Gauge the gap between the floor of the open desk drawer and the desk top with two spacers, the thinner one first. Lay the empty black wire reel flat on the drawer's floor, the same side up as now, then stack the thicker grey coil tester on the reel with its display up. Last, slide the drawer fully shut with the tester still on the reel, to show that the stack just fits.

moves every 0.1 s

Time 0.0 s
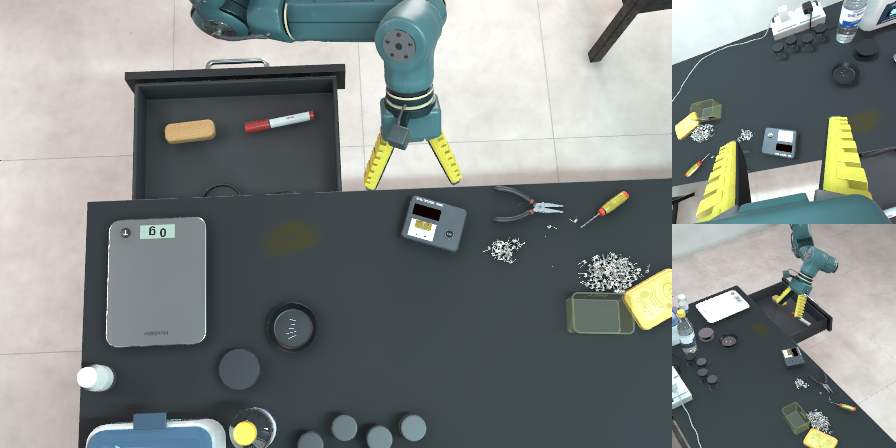C577 R529756327509579439400506493092e461739390

hold
B500504500
B500513500
B500526500
B500538500
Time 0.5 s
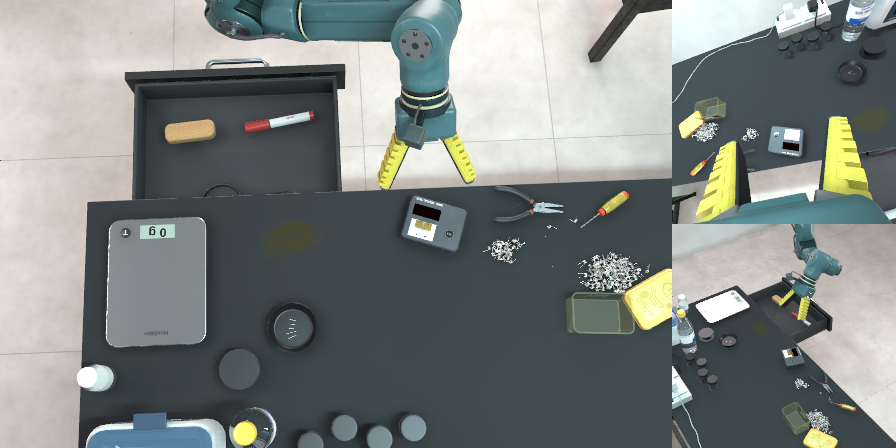C577 R536756328509579439400506493092e467739390

B500549500
B500556500
B500561500
B500562501
B499561501
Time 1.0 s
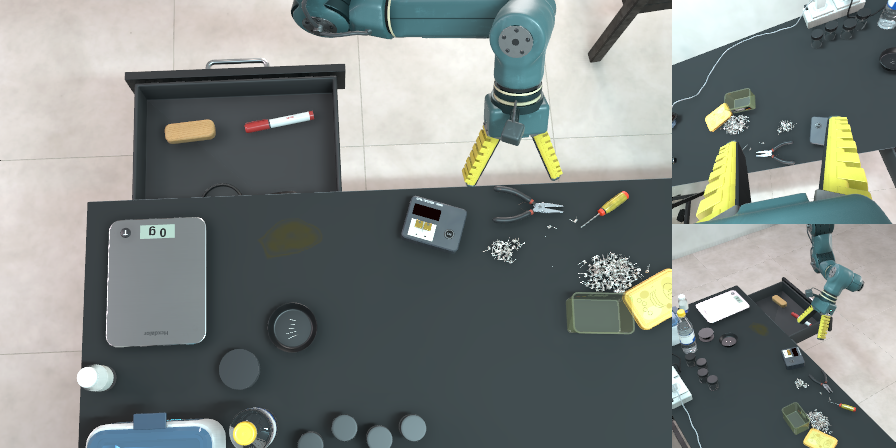C577 R569756329509579439400506493092e498739392

B499557500
B501550500
B501540500
B499529500
B499516500
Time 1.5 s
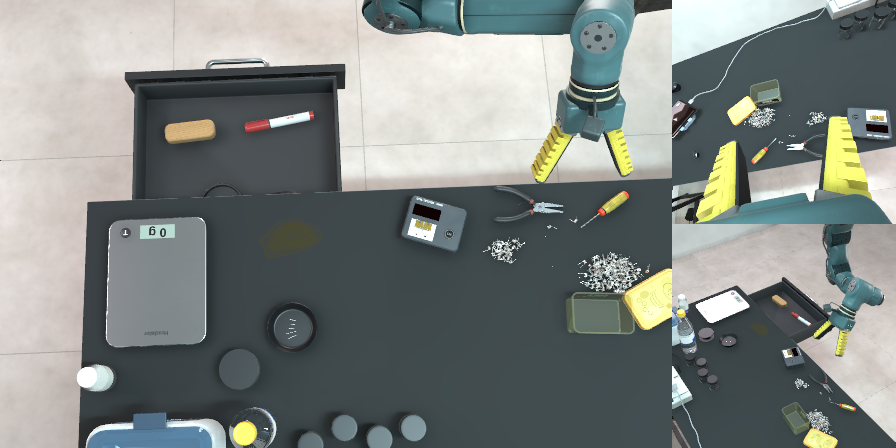C577 R592756330509579439400506493092e523739393

hold
hold
hold
hold
hold
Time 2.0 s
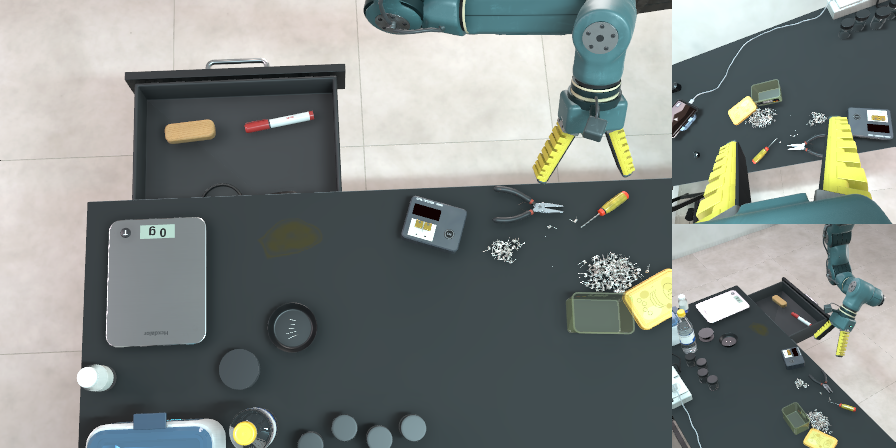C577 R592756330509579439400506493092e524739393

R489503495501510492500
R477505489502521484500
R468507486504531476500
R465508484505539470500
R463509483505542468500
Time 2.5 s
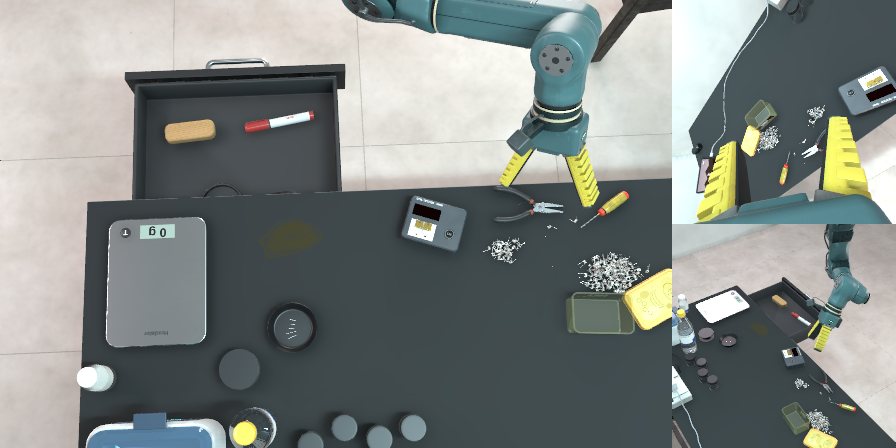C577 R577760323509579440421543544092e516738398

R463509483504543468500
R463509484504543467500
R463509484505543467500
R463509483505543468500
R464508482504543468500
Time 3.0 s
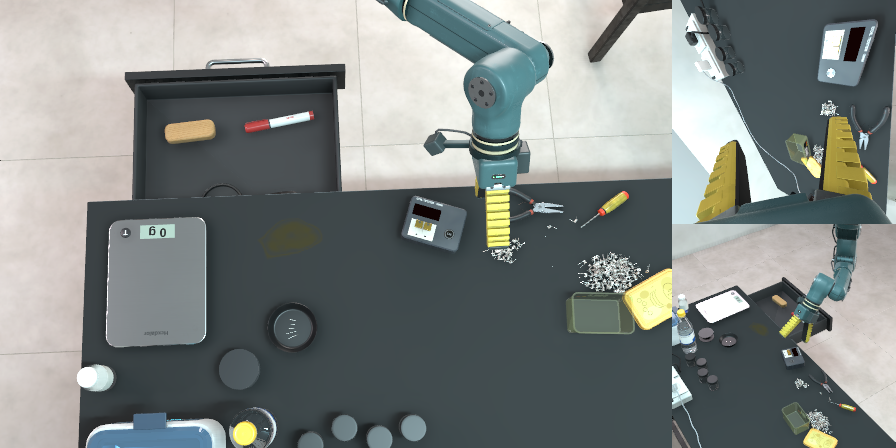C577 R557765314510579440512559580092e513737409

R463509483504543468500
R463509483505543468500
R463508483505543468500
R463508483505543468500
R463509483505543468500
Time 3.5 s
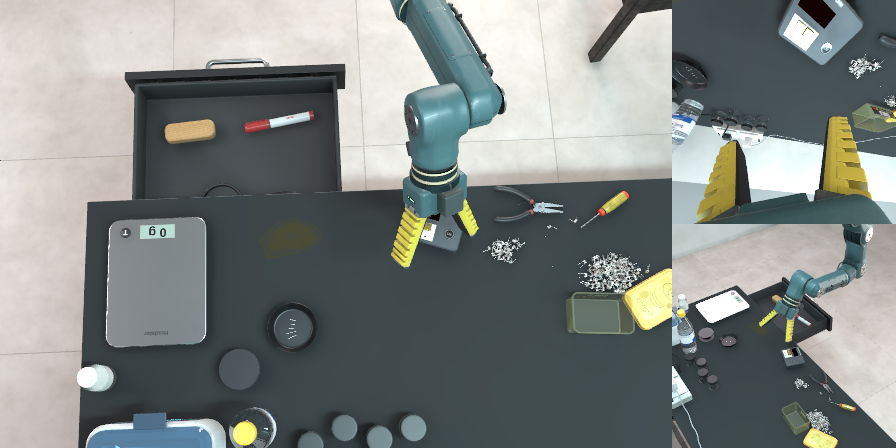C577 R536770304509579440591518538092e523738413

R463509482504543468500
R463508482505543468500
R463508483505543468500
R463508482505543468500
R463509483505542468500
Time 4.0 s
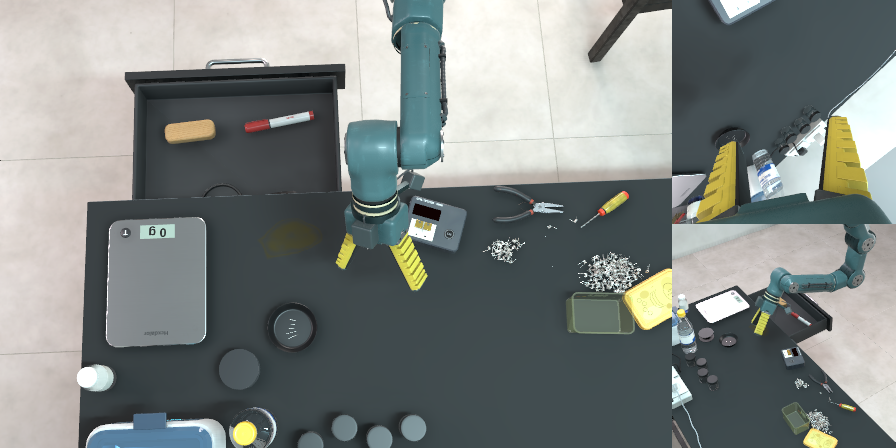C577 R516774295510579439581459459092e532740402

R463508483505542468500
R463509484505543468500
R463509483505543468500
R463508483505543468500
R463508483505543468500
